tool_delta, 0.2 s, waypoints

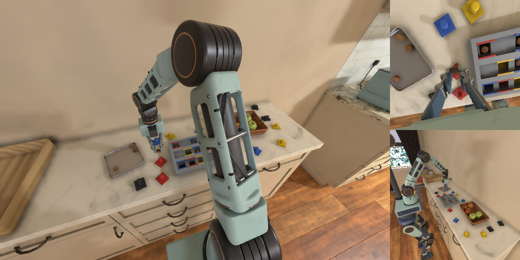R -186 557 467, -1 100 0, 94 1 34, 18. Base. Camera 637, 0 68 73, 100 0 0

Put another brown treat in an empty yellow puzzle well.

R483561494499500502493 B500500500
